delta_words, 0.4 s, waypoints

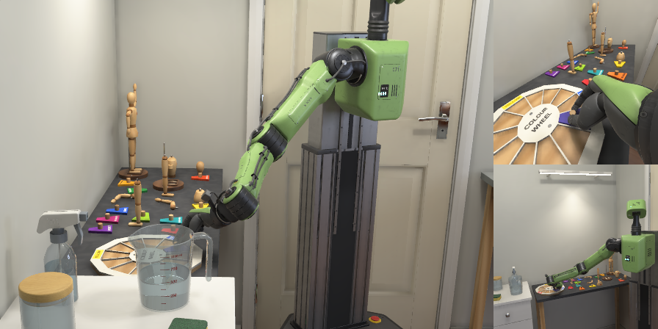R -165 616 1485, -63 77 -14, -27 -4 96, 3, tips 16 34 124, 17 59 126, 7 45 63, -10 43 56. Base. Camera 651, 1 26 97, 100 -2 0

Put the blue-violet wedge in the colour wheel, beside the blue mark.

R up 8 near 1 tipaway 0 open 10t500491500i500509500m500500502r500499502
